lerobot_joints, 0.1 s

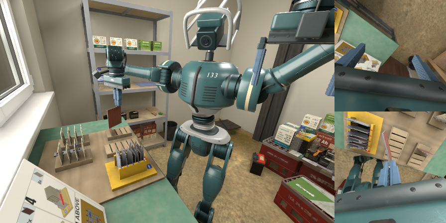R joints 100 66 -79 122 -76 106 51, 360 -272 1132, 0 -2 -100, 13 -99 2, 2. L joints -12 134 37 96 136 -101 30, 372 309 1306, 0 0 -100, 0 100 0, 110. Torso joints 452. Base. Camera 755 288 1350, -76 -54 -36, -59 80 5
{"right_j1.pos": 100.2, "right_j2.pos": 65.6, "right_j3.pos": -78.7, "right_j4.pos": 121.6, "right_j5.pos": -75.8, "right_j6.pos": 106.1, "right_j7.pos": 50.6, "right_grip.pos": 2, "left_j1.pos": -11.7, "left_j2.pos": 134.4, "left_j3.pos": 36.7, "left_j4.pos": 95.8, "left_j5.pos": 136.0, "left_j6.pos": -100.7, "left_j7.pos": 29.9, "left_grip.pos": 100, "t1.pos": 452.0, "forward.pos": 0.0, "left.pos": 0.0, "turn_left.pos": 0.0}

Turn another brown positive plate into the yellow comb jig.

{"right_j1.pos": 98.2, "right_j2.pos": 58.2, "right_j3.pos": -77.2, "right_j4.pos": 118.4, "right_j5.pos": -76.8, "right_j6.pos": 105.6, "right_j7.pos": 30.3, "right_grip.pos": 0, "left_j1.pos": -11.7, "left_j2.pos": 134.4, "left_j3.pos": 36.7, "left_j4.pos": 95.8, "left_j5.pos": 136.0, "left_j6.pos": -100.7, "left_j7.pos": 29.9, "left_grip.pos": 100, "t1.pos": 452.0, "forward.pos": -0.2, "left.pos": -0.1, "turn_left.pos": 0.0}
